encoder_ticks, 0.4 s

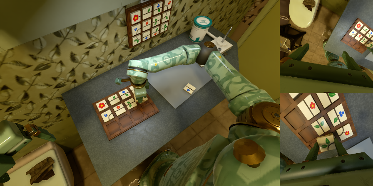R joints 89 38 -84 106 -134 114 -26, 465 -160 77, 1 -1 -100, 82 -58 1, 51. L joints 135 43 -103 92 164 -128 95, 464 238 320, 0 0 -100, 0 -100 0, 110. Torso joints 340. Base. Camera 244 69 682, 33 -35 -88, -74 -67 -1
3059,2482,1098,3249,524,3350,1755,51,3582,2533,874,3096,3913,592,3129,110,340,0,0,2048

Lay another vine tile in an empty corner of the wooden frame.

3071,2271,1072,3142,527,3333,1748,48,3582,2533,874,3096,3913,592,3129,110,340,0,0,2048
